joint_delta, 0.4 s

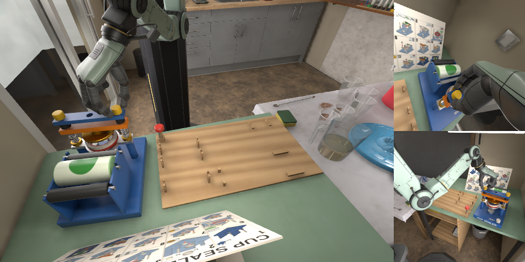R joints 50 10 109 -19 -87 27, 387 -447 1033, -1 0 -100, 14 -99 0, 26, tips 18 32 148, 31 78 150, 8 77 149, -14 51 68. Torso joints 807. Camera 851 -519 1328, -57 44 -69, 62 79 -1

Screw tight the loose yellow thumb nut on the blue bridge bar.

R596496504750541138501t501500501i500501500m500502500r500498510
